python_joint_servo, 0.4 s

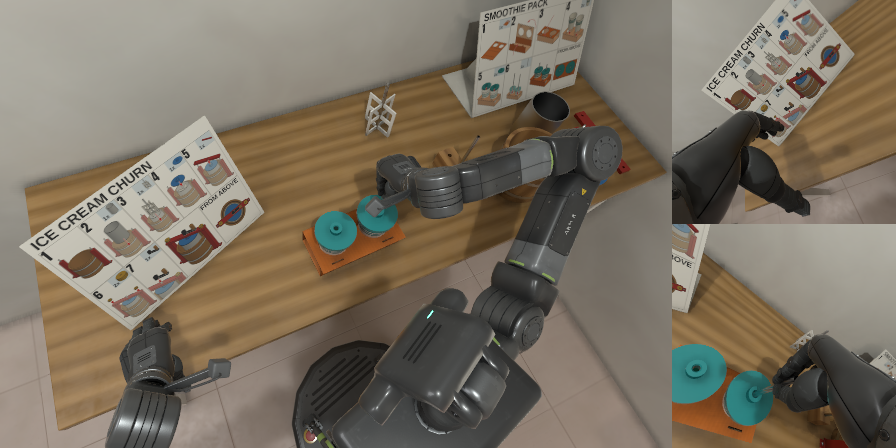R joints 145 58 -104 135 -95 95 -91, 394 -234 230, 4 -6 -100, 95 -31 6, 0, tips 15 37 124, 21 49 125, 4 53 126, -13 47 121, -28 49 109. L joints 97 81 -56 136 86 -86 45, 379 283 196, 0 0 -100, -99 17 0, 96, tips 15 12 123, 21 -104 125, 4 -106 125, -13 -107 121, -28 -104 102. Torso joints 190. Base. Camera 170 149 949, 29 -32 -90, -62 -78 8
right.servo_j([2.539, 1.018, -1.809, 2.360, -1.654, 1.666, -1.581])
right.gripper.move(0.000)
right.move_thumb(0.015, 0.037, 0.124)
right.move_index(0.021, 0.049, 0.125)
right.move_middle(0.004, 0.053, 0.126)
right.move_ring(-0.013, 0.047, 0.121)
right.move_little(-0.028, 0.049, 0.109)
left.servo_j([1.692, 1.417, -0.982, 2.375, 1.508, -1.505, 0.791])
left.gripper.move(0.096)
left.move_thumb(0.015, 0.012, 0.123)
left.move_index(0.021, -0.104, 0.125)
left.move_middle(0.004, -0.106, 0.125)
left.move_ring(-0.013, -0.107, 0.121)
left.move_little(-0.028, -0.104, 0.102)
torso.move(0.190)
base.move(0.000, 0.000, 0.000)

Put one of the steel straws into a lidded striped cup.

right.servo_j([2.438, 1.038, -1.860, 2.443, -1.788, 1.626, -1.496])
right.move_thumb(0.014, 0.043, 0.122)
right.move_index(0.021, 0.048, 0.125)
right.move_middle(0.004, 0.049, 0.125)
left.move_index(0.021, -0.106, 0.125)
